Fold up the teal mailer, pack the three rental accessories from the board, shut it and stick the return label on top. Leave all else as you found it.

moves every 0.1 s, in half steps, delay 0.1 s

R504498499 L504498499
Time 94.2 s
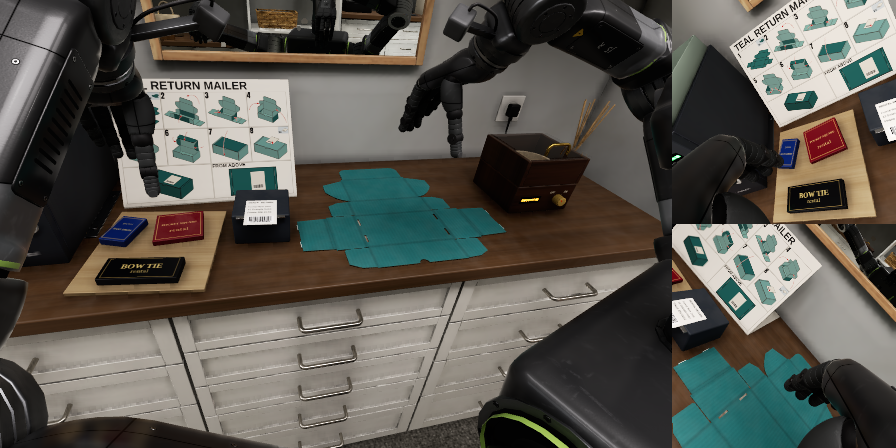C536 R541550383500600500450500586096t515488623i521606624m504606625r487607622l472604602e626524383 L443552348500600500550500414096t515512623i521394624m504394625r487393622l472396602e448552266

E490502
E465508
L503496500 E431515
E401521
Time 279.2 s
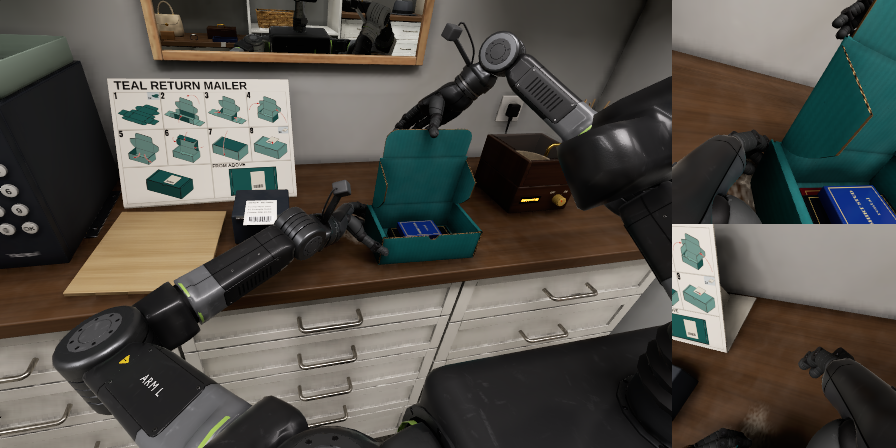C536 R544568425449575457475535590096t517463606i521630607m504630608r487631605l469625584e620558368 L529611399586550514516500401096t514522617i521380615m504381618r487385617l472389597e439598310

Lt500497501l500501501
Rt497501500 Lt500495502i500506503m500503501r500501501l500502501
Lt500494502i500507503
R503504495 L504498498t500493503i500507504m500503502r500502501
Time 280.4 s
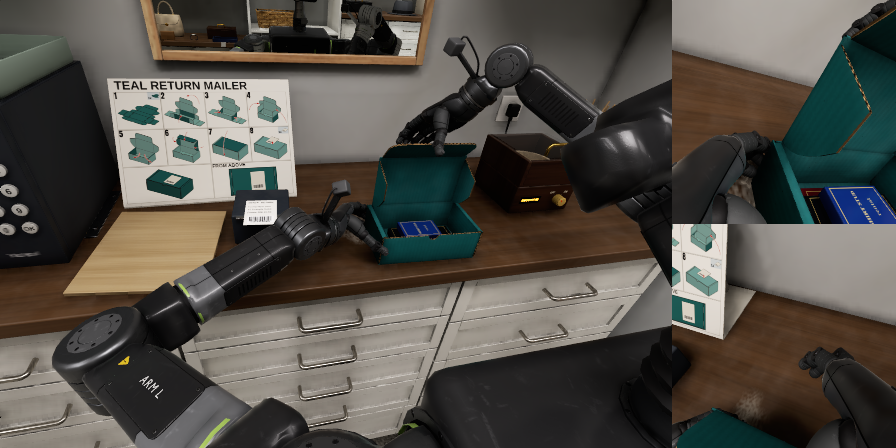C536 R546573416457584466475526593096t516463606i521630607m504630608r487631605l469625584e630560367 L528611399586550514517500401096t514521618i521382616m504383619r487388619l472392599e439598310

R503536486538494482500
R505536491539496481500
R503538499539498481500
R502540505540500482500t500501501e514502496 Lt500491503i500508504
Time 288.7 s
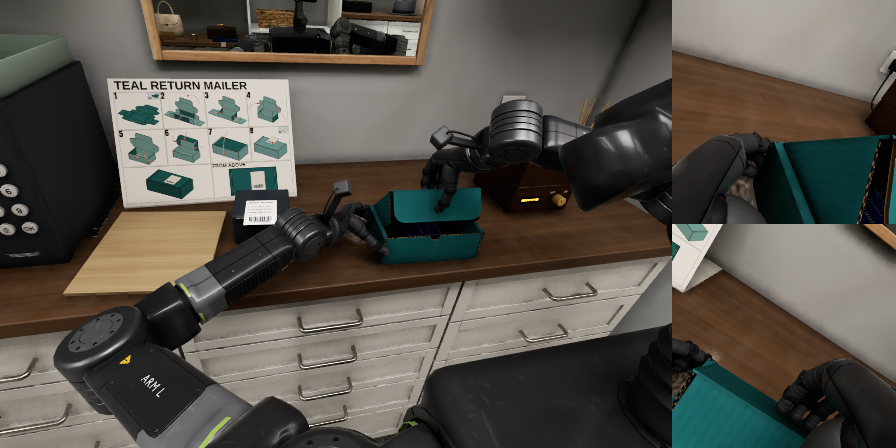C536 R554588398490599508484490598047t515516624i521578625m504578625r488576622l473577609e641560364 L529611399586550514516500401096t514521618i522381617m504383620r488388619l472392599e439598310

Rt501507500r500499500l500499500
R502506497504500500500i500498500
R503518490517500503500t501508500l500499500
R504530484528500504500t500505500i500499500m500498500
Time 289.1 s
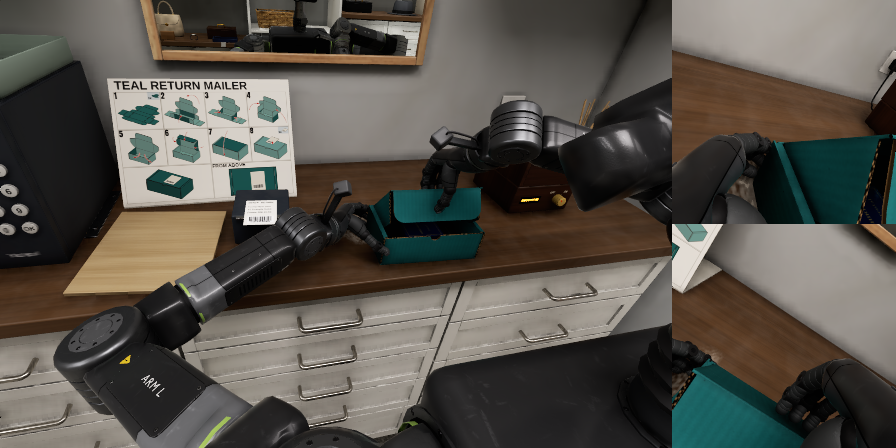C536 R554588398490599509484489598045t515517624i521577625m504578625r488576622l473576609e641560364 L529611399586550514516500401096t514521618i522381617m504383620r488388619l472392599e439598310

R505536482529502505500t500501500i500501500m500501500r500501500l500501500
R504538484527502506500t500500499r500501500l500501500
R504538484525500505500t500500499m500501500
R504532484519500504500
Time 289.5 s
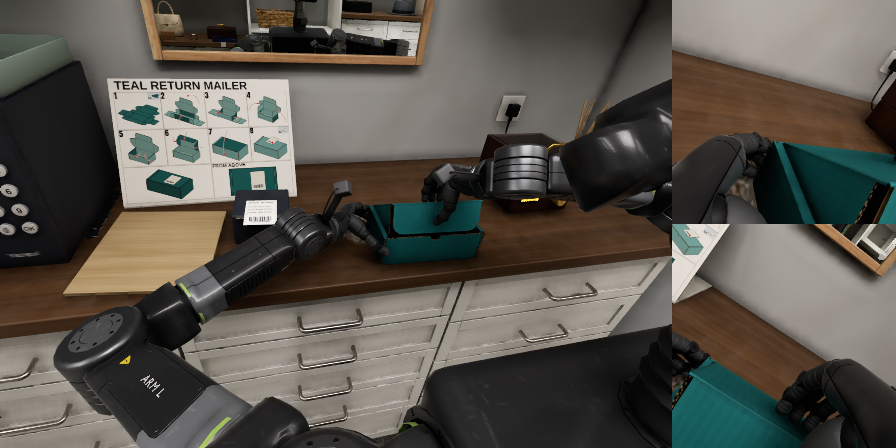C536 R555594396487595527485471594047t514515624i521577625m504578625r488576622l473576609e644564363 L529611399586550514516500401096t514520618i522381617m504383620r488388619l472392599e439598310

R503520486t500501500i500502500m500501500r500502500l500501500
R502508488500500500500t500496500i500506500m500505500r500506500l500505500
R502502488494500499500t500494500i500508500m500506500r500509500l500510500
R502500488t500496500r500508500l500505500
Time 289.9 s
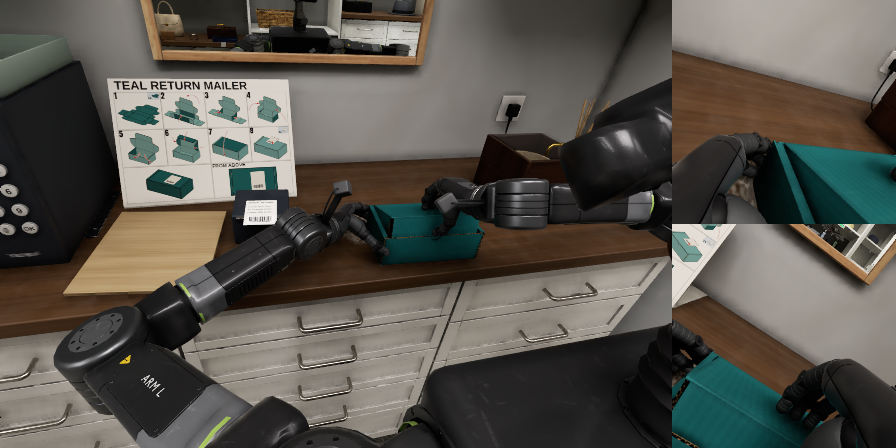C536 R555598394485592536485462591051t515514624i521579625m504582625r488579622l473578609e645567363 L529611399586550514516500401096t514521618i522381617m504383620r488388619l472392599e439598310

R502500488494500499500t500495500i500508500m500506500r500508500l500507500
R501500489m500505501r500503500
Ri500505500
R502498497i500499500l500501500
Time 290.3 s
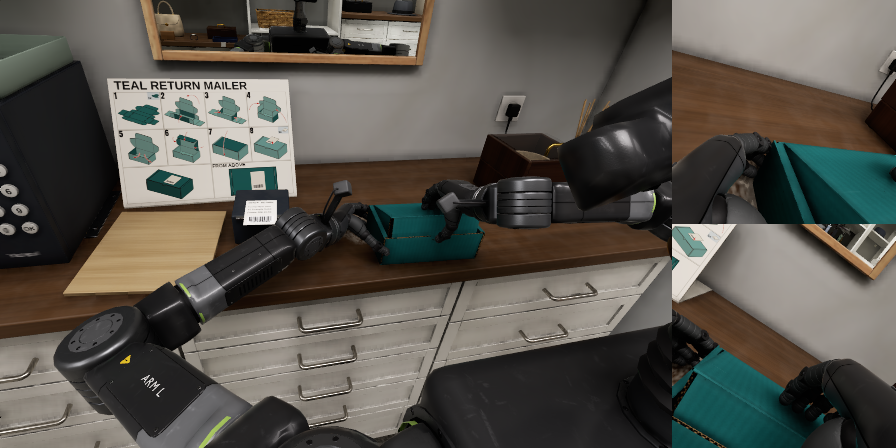C536 R555598392486594532485466593067t514508624i521589625m504590625r488588622l472588609e645567363 L529611399586550514516500401096t514521618i522381617m504383620r488388619l472392599e439598310

Ri500497500m500499500
hold
Ri500498500m500498499
R501506498m500497500e498496499 Lt501492503m499506502
R502516497i500498500
R503524495i500497500m500497500
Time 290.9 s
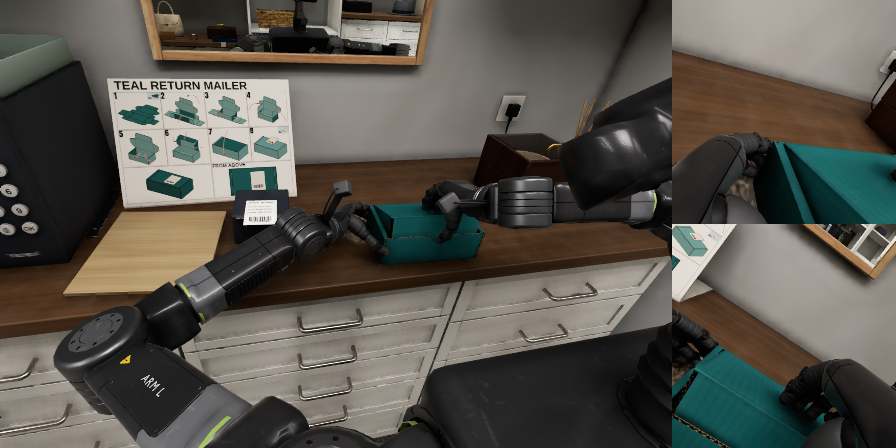C536 R555598392486594532485466593067t514507624i521588625m504590625r488588622l473589609e645567363 L529611399586550514516500401096t514521618i522381617m504383620r488388619l472392599e439598310

R504530493m500497500 Lt501493503i500507503m499505501
R503524495i501500500m500497500 Lt500497501i500503501m500502500
R502516497i500501500 Lt499500500i500499500m500499500
R502510497 Lt498501500i500498499m500498499r500499499l500499499
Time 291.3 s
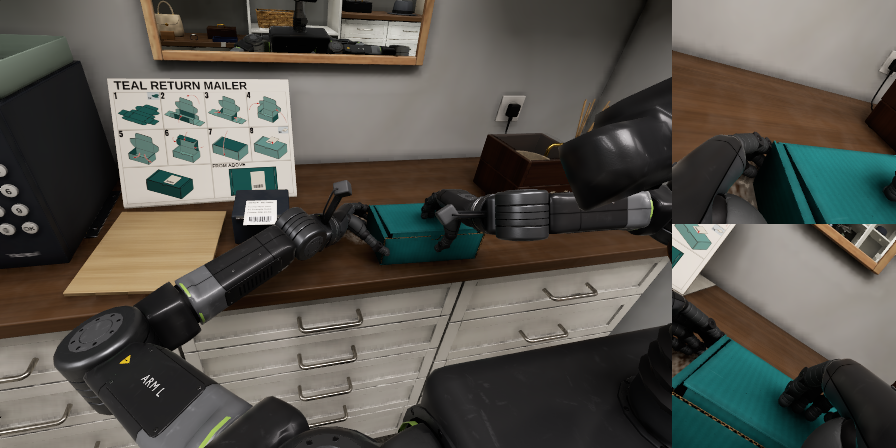C536 R556603391486594532484466593066t514507624i521586625m504589625r488588622l473589609e645569363 L529611399586550514516500401096t514522618i522382617m504384620r488388619l472392599e439598310

R502512497 Lt500502499i500498499m500498499r500497498l500498498
Rm500496500 Lt501502498i500499498m500498498r500496498l500497498
Lt506504497i500496497m500496496r500494497l500495496
Rm500496501 Lt499505496i500498497m500496496r500492495l499492493
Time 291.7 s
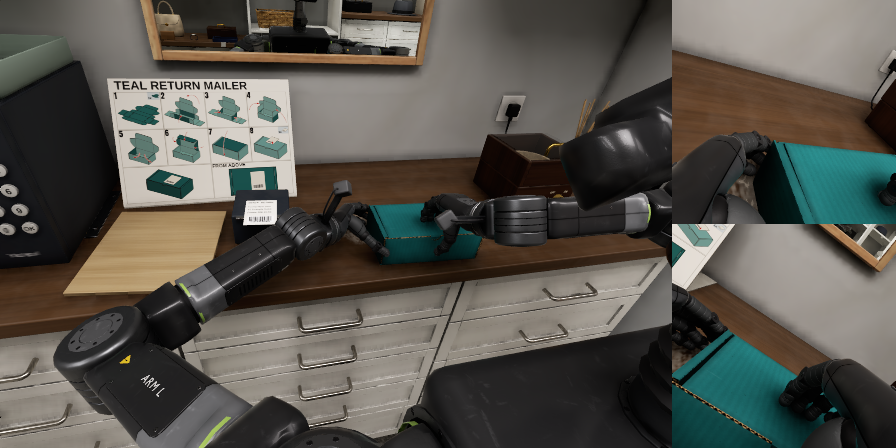C536 R556605391486593532485465593066t514507624i521587625m504589625r488588622l473589609e645570363 L529611399586550514516500401096t514524617i522379615m504381618r488386617l472390598e439598310

Lt499504497i499499499r500493495l499493493
Li499501500l499495496
R501498498t501502500i500498500m500495500r500497500l500499500 L487490495t500499501i499501501m500501501r500500499l500499500
R500488500t501506500i500497500m500499499 L453470489t501495503i500503502m500502501
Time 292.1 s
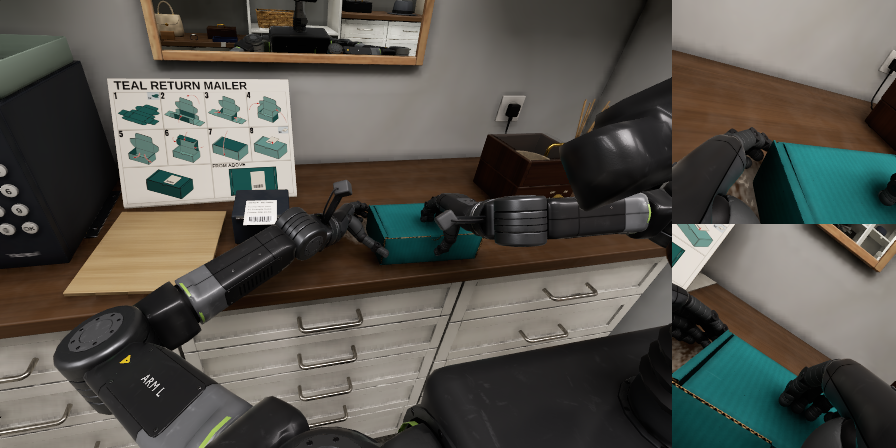C536 R556604391486593533485465593066t514507624i521587625m504589626r488588622l473589609e645570363 L529611399586550514516500401096t514528613i521377613m504377615r488378612l471381590e439598310

R503474499t501513500i500494500m500497499r500496500l500498500 L424454484502500504500t501498502i500504503m500504503r500504503l501502502
R504458500t501521498i500489499m500495499l499500499 L420450480508502509500t500497502i500506504m500505504r500504503l501504504
R509448500498500499500t500497500i501500500m500497500r500499500l499503499 L431456479514504515500t500498501m500505503r500504503l500505504
R512446502495498497500l499504499e512466491 L443464479517504519500t500498501i500505503m500505503r500505503l500505504
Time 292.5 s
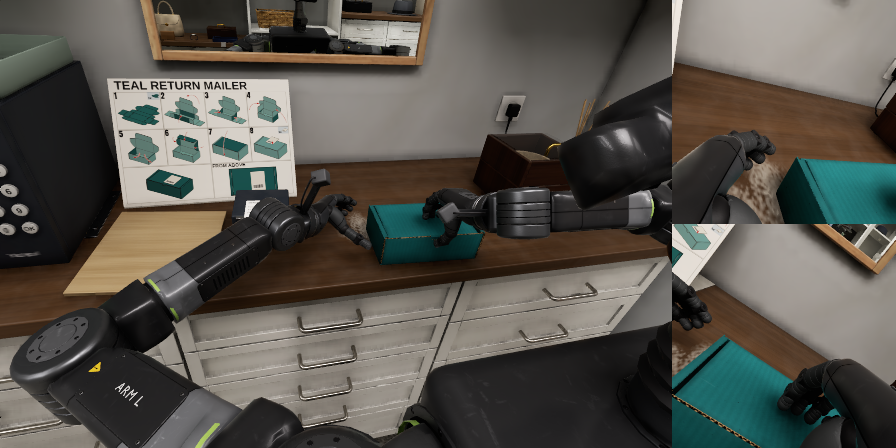C536 R556601391486594532485466593048t516519624i521580625m504585625r488584622l474583611e646568363 L517604397584552515516502401096t515525616i521381616m504381618r488381614l472383592e433592303

R515452506490496497500i500506501l499504498 L449470480519502523500t500494503i500504503m500505503r500504503l500505504
R515462511487494495500r500501500 L450474479521502524500t500491506i500504503m500504503r500504503l500505504
R513474510483494493500t500497500i500502500m500501500r500502500l499504499 L452476480521504524500t500491506i500507505m500507505r500507504l500505504
R510482510482494492500i500501500 L449474480521504524500t500492504m500505503r500505503l500505503
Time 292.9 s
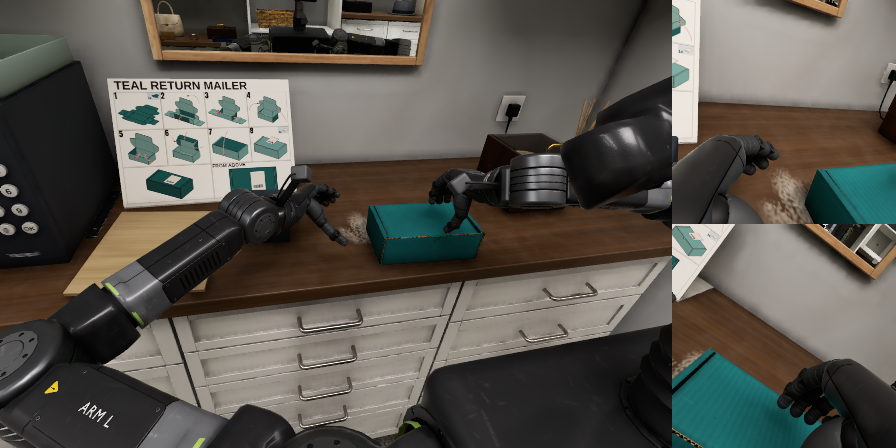C536 R559592392487596526482472594058t515510624i521584626m504584625r488584622l473583611e648563361 L506599393577561520513517402096t515519619i521387620m504387621r488386618l472390598e428588295

R510486510482494492500i500502500m500502501 L450474479521504524500t500493503i500509504m500508503r500508503l500506504
R510488510482494492500i500501500 L450474479521504524500t500494502m500506501r500505501
R508490509482494492500t500499500i500501500r500501500l500503499 L452476480519504523500t500492501i500509501m500509500r500508501l500505503
R508490509483494490500m500501500 L452474480522504522500t500493501i500507501m500505500l501507503
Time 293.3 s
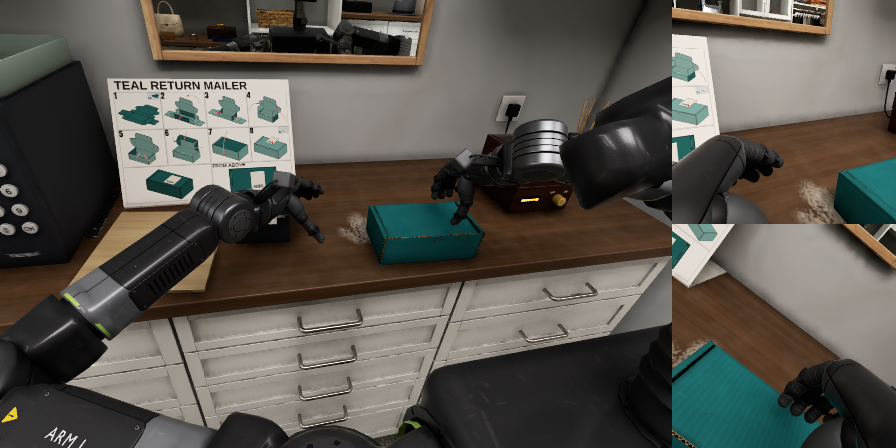C536 R561589394492599513477485596062t515509624i521586626m504586626r488586622l473587610e649561360 L495594390567569528506532406096t515509624i521396625m504395625r488395621l472396603e425585287

R508492509483492490500t500498500i500501500r500502500 L450476479522504522500t500495500i500505500m500507500r499509500l501508504
R508492509482492492500 L451478477521502524500t500496500i500505500m500505500r499505500l500503501
R508492509482494492500i500502500m500501500r500502500l499503499 L450484479521502524500t500493500i500509500m500509500r500507500
R508492509483494493500 L448492478521504524500t500496500i500504500m500505500r500505500l500504502
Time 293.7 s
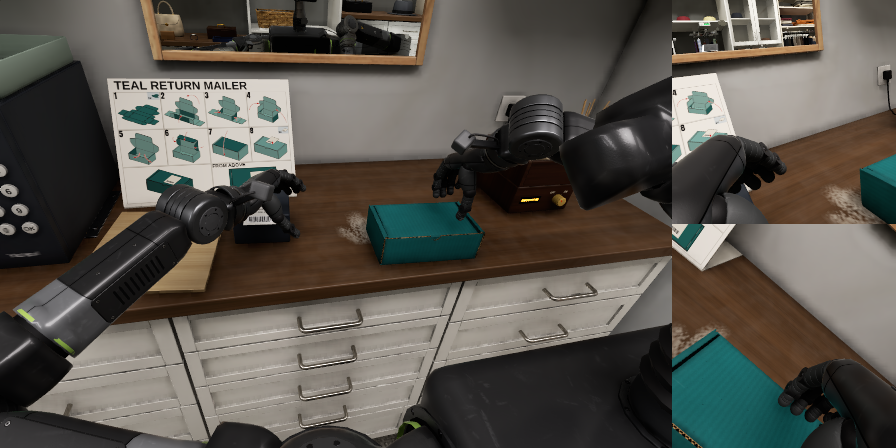C536 R562588395498600501471499596064t515507624i521586626m504587626r488587622l473588610e647559361 L485590386557574537498546411083t515502625i521404625m504404625r487404621l472404606e422582278

R508492509483494493500t500498501i500502500m500502500r500502500 L446504478519504523500t500493500i500504500m500508500r500509500l500506502
R510492510482494492500 L446510478519504523500t500497500i500504500r500505500
R508492509483494490500t500498500i500501500l500503499 L447514479521504524500t500493500i500509500m500508500r500508500l500506501
R508492509483494490500 L446516478521504524500t500491500i500505500r500505500l500505500
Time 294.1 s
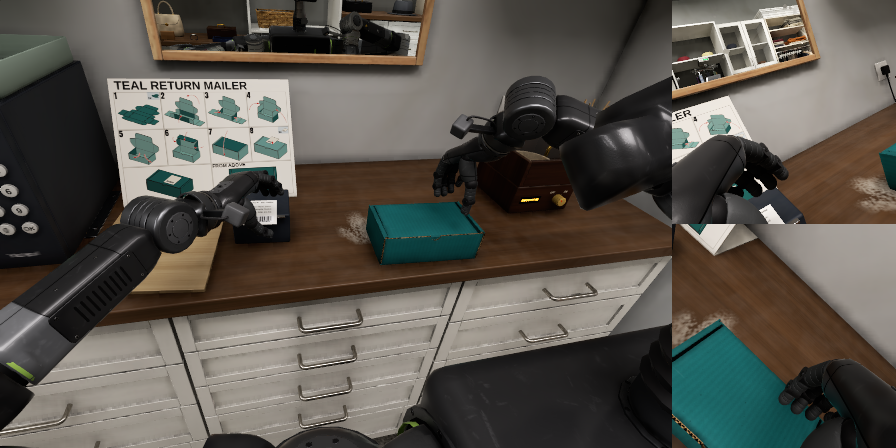C536 R564587397504599487467514593069t515505625i521589626m504589626r488589622l473589609e643558362 L473591382545576547487558420067t515495625i521413625m504413625r487412622l473412609e421581267

R508494509483494490500i500501500m500502500r500501500l500503499 L446516478521502524500t500490500i500507500m500508500r500508500l500508500
R508494509482492492500t500499500 L447516477521502524500t500491500m500505500l500504500
R510494510482492492500t500499500i500502500r500502500l500502499 L452522484521504524500t500492500i500508500m500505500r500505500l500504500
R510492510482494492500t500499500 L465538501519504520500t500497500m500505500r500505500l500504500
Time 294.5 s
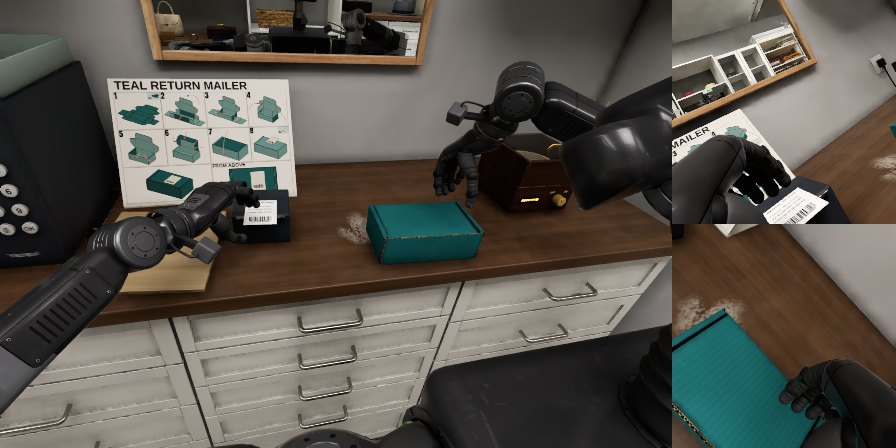C536 R565586399510597477465526590070t515504624i521589626m504590626r488590622l473592608e640557363 L462594379536575556478565428049t515484625i521420626m504421625r487420622l473419609e421579260

R508494509485496494500 L479544513513502514500t500497500i500505500m500505500r500505500
Re490490501 L493530512507502508500i500501500m500501500r500504500l500504500
R504498500498498499500 Lt500493499i500504500m500501500e499500502
Rl499503499 Lt500499500i500501500
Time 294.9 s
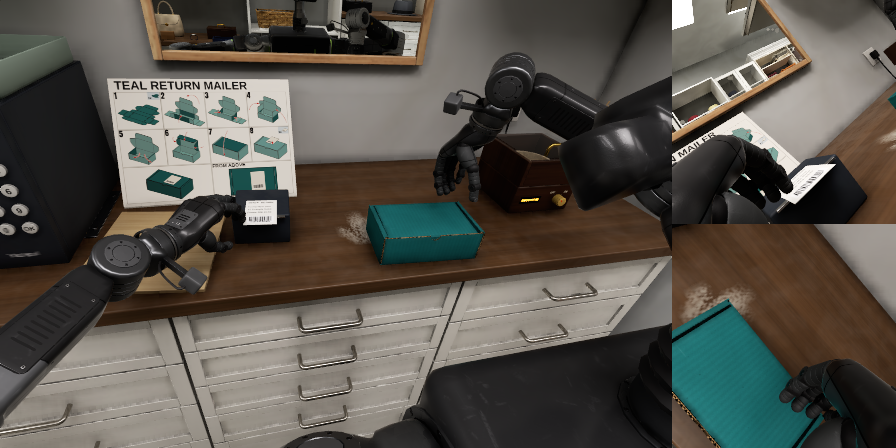C536 R566585400515593467463536585072t515503624i521591626m504590626r488591622l474590609e637555364 L456602381529572563469569435039t515480625i521426626m504426625r487426622l473424609e421582259

Lm500502500
hold
hold
hold
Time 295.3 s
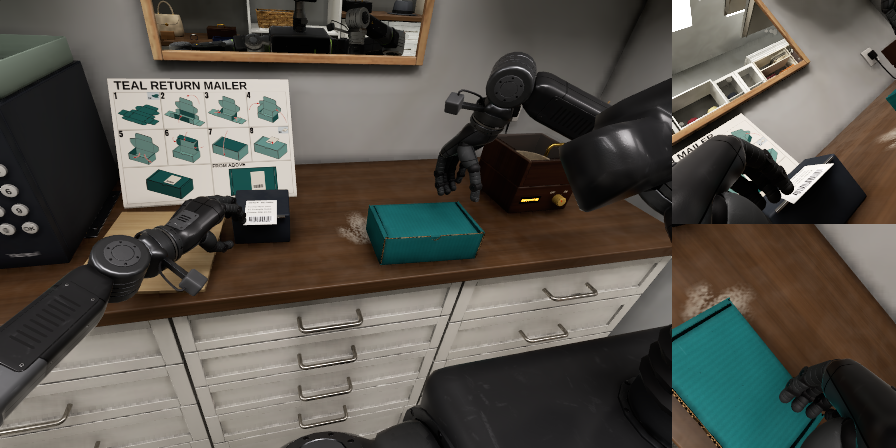C536 R567585400516593468463536585072t515503624i521591626m504590626r488591622l473592608e637555364 L457601381529572563469569435036t515478625i521427626m504427625r487427622l473425609e421581259

hold
R503498499 L505496498
hold
hold
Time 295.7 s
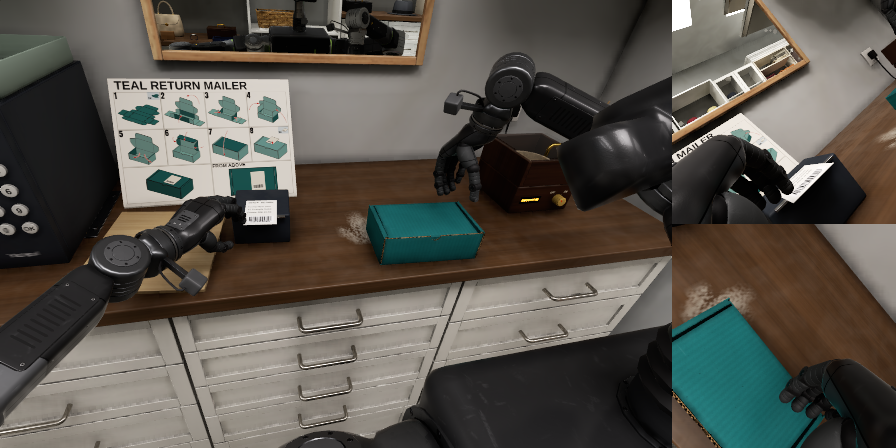C536 R566585400516593468463536585072t515503624i521591626m504590626r488591622l473592608e637555364 L457601381529572563469569435037t515479625i521427626m504427625r487427622l473425609e421581259

R503500499
hold
L504496500t500499500i500502500m500502500r500502500l500501500
L513498521
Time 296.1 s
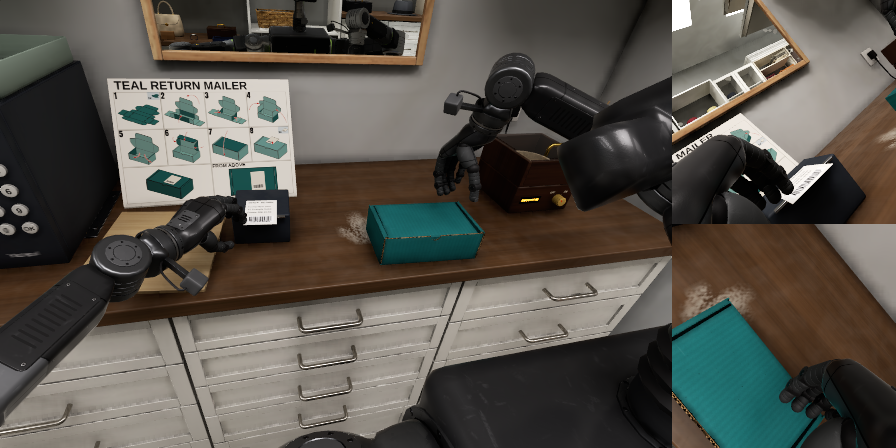C536 R566585401516593468463536585072t515503624i521591626m504590626r488591622l473592608e637555364 L457601381529572563469569435036t515479625i521427626m504427625r487427622l473425609e421581259

L526500547500502500500t500498500
L527500554t500496499i500502500r500502500l500502500
L522498542t500498500m500501500r500501500l500501500
L511496520r500501500l500502500
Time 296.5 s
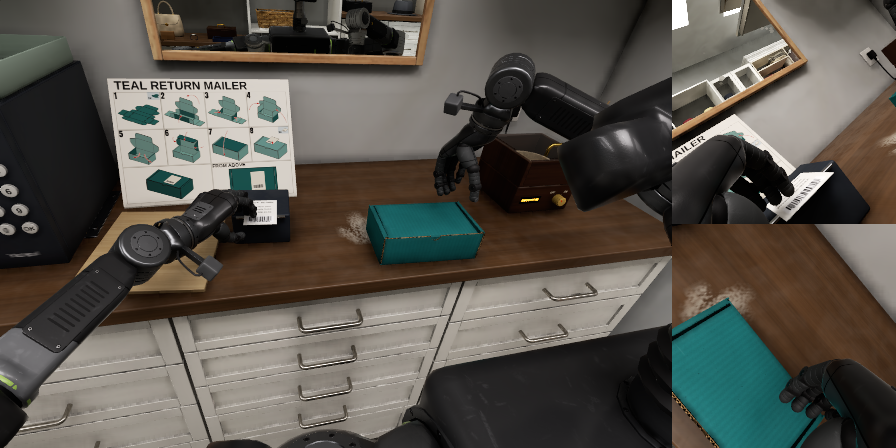C536 R567585401516593468463536585072t515503624i521591626m504590626r488591622l473592608e637555364 L461602389530572562468569435031t515476624i520430626m504429625r487429622l472427609e421585267

hold
hold
Lt500498500i501502500m500501500r500502500l500501500
Lt500494500i501506500m500505500r500505500l500505500
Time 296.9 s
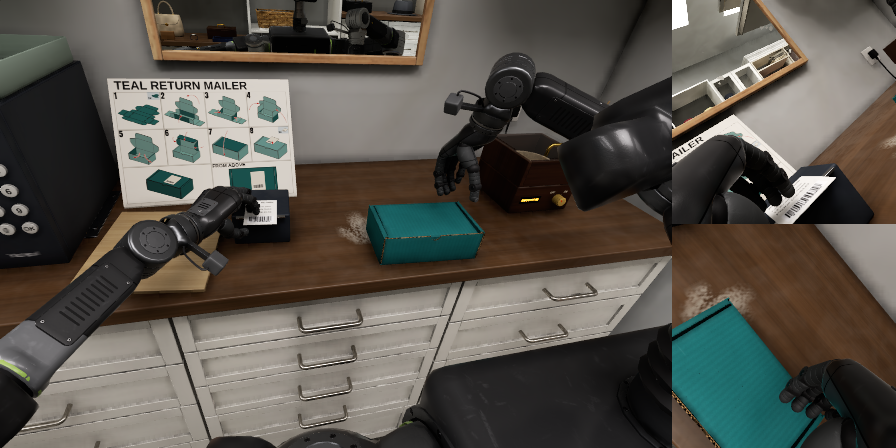C536 R566585400516593468463536585072t515503624i521591626m504590626r488591622l473592608e637555364 L462602391530572562469569435031t515476625i520430626m504430625r488430622l472428609e422585270

Lr500505500
L503498499t500494500i500506500m500505500r500505500l500505500
Lt500495500i500506500m500505500r500505500l500505500
Lt500495500i500506500m500505500r500505500l500506500
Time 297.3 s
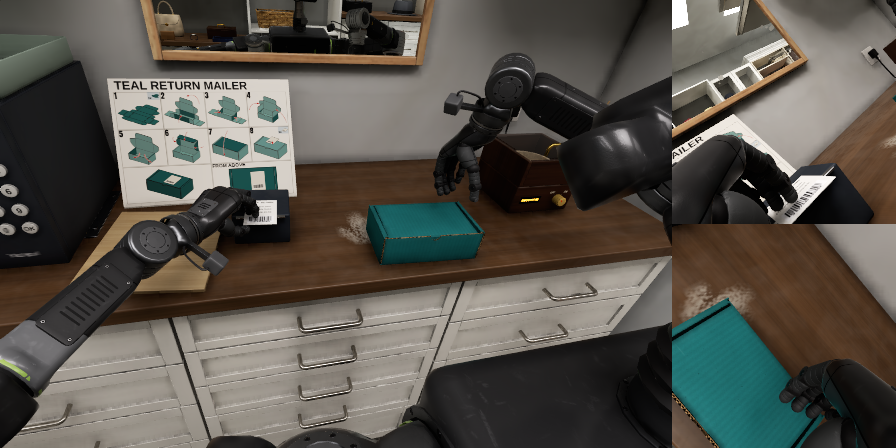C536 R567585401516593468463536585072t515503624i521591626m504590626r488591622l473592608e637555364 L462602391530572562469569435018t515469625i521437626m504436625r488436622l472434609e422585270

Lt500495500i500506500m500505500r500505500l500506500
Lt500495500i500506500m500505500r500505500l500506500
Lt500495500i500506500m500505500r500505500l500506500
Lt500493499i500501499m500500499r500505500l500506500
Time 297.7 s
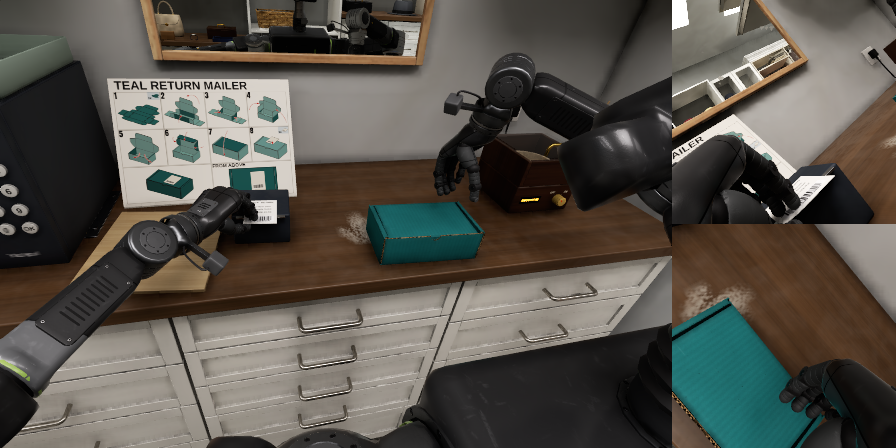C536 R566585400516593468463536585072t515503624i521591626m504590626r488591622l473592608e637555364 L462601391530572562469569435008t515465625i522443626m504441626r487442622l472441610e422585270

Lt500494498i499505498m500502499r500506500l501505500
L503500499500500500500t501491496i499506497m500503498
L503498499i499507498
L502482497t501495498
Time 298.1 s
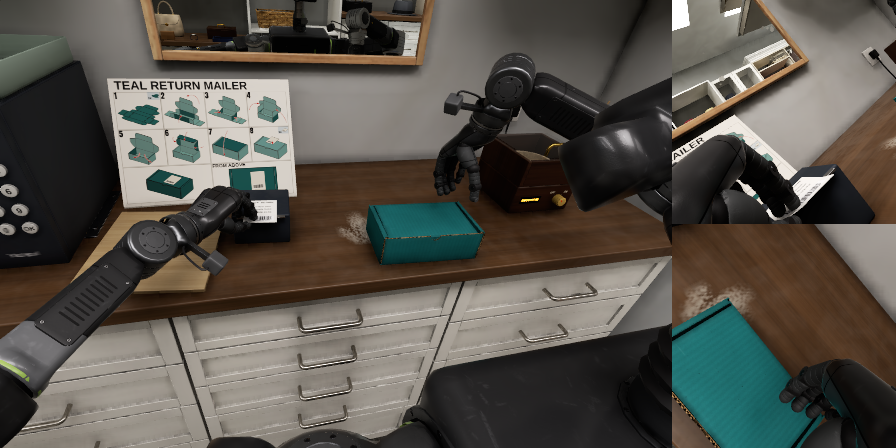C536 R567585401516593468463536585072t515503624i521591626m504590626r488591622l473592608e637555364 L462601391530572563469570435003t515460623i521444626m504441625r487449622l473447610e422585270

L499460493m500504499
L497440489t501496499m500502499
L498432487t501494499
L500430488t501493498
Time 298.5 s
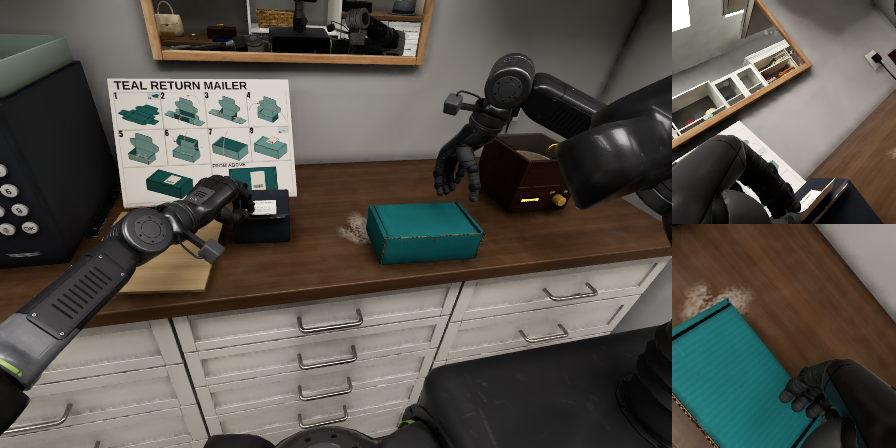C536 R566585401516593467463536585072t515503624i521591626m504590626r488591622l473592608e637555364 L461594390530572562469569435000t515459623i521447625m504444624r487449622l473447610e421583269

L500434491t501492498i500504499m500501500
L499434493t501492497i500506498m500503500r500501500
L500436496t501491496i500507497m500503499l500501500
L500452496t501490496i499508497m500504499
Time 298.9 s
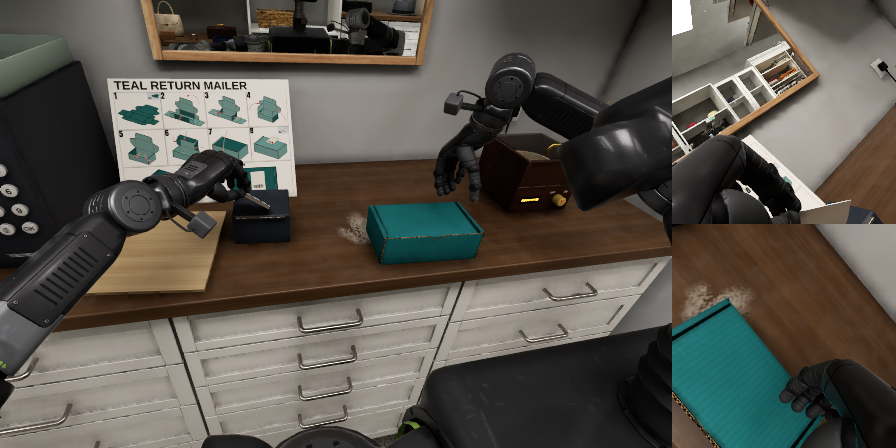C536 R567585401516593468463536585072t515503624i521591626m504590626r488591622l473592608e637555364 L461581388530572562469569435000t515457623i521447625m504443625r487450622l473447610e421579269

Lt501489496r500501500
hold
hold
R501494498 L533490503506496494500e500490504
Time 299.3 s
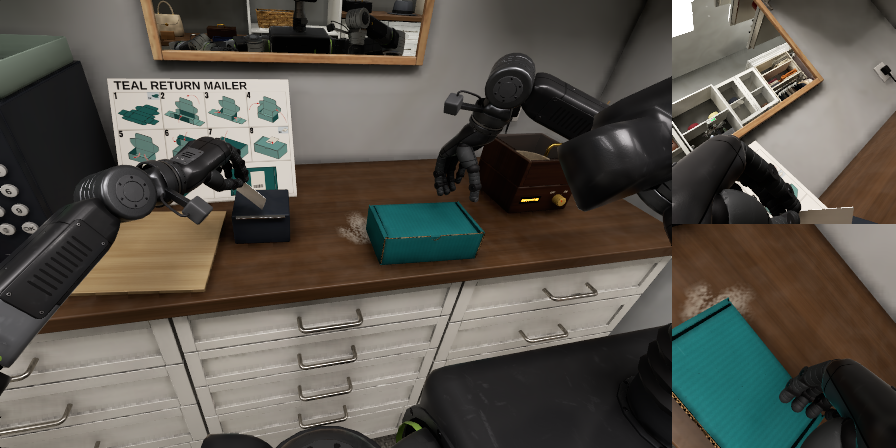C536 R566585400516593468463536585072t515503624i521591626m504590626r488591622l473592608e637555364 L460577388530572562469569435000t515457623i521447625m504444625r487451622l473448610e421578269

R498490499 L566480505509494489500l500501500
R497488498 L585476504510492487500
R498488499 L576486504509494489500
R497490498 L568494502507494488500
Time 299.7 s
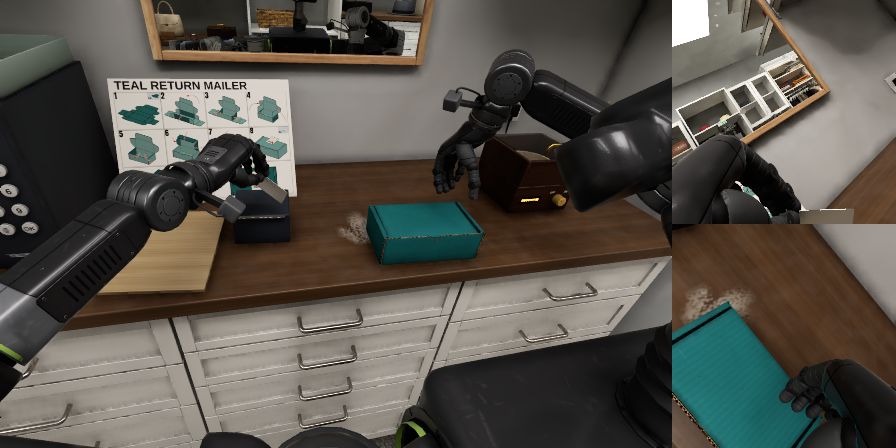C536 R566584401516593467463536585072t515503624i521591626m504590626r488591622l473592608e636555364 L472574389532567567476574437000t515457623i521447625m504444625r487451622l473449610e421576271

R497492498 L563500503507494488500
R497492498 L569500505507494488500
R498490499 L584504506511492485500
R496486500 L599504508512490484500
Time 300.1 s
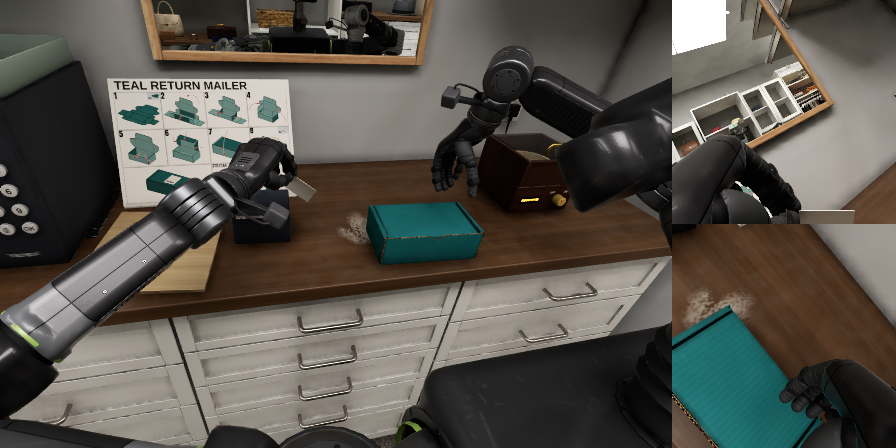C536 R565582401516593468463536585072t515503624i521591626m504590626r488591622l473592608e634554365 L487575390535560572485579441000t515457623i521447625m504444625r487451622l473449610e422583279

R496486500 L610508509515488481500
R494484499 L616508511516488479500
R494486499 L619512510515488478500
R492484498 L620512508515488478500
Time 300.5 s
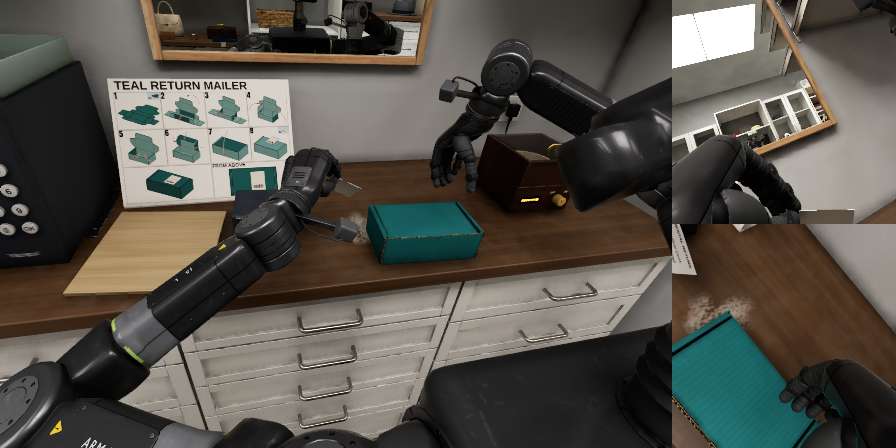C536 R563580401516593467463536585072t515503624i521591626m504590626r488591622l473592608e633553365 L506576392536550579499585447000t515457623i521447625m504444625r487451622l473449610e430600292

R494484499 L620516508514488480500
R494484499501502498500 L620518508515486481500e636606568
R494484499 L621518509515486481500e647594553
R492486498 L621518509515488481500e654584537
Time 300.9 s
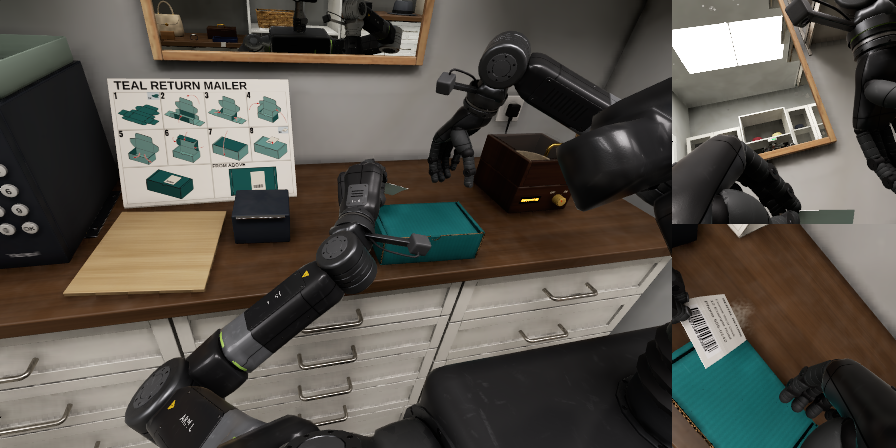C536 R562577401516593468463536586072t515503624i521591626m504590626r488591622l473592608e631551365 L529579395535537586516588455000t515457623i521447625m504444625r487451622l473449610e452622309

R492486498 L620518508514488480500e656574522
R492490498 L611520508514490480500e645558509
R491506492 L574524503510492487500e594538493
R488526489 L532530500
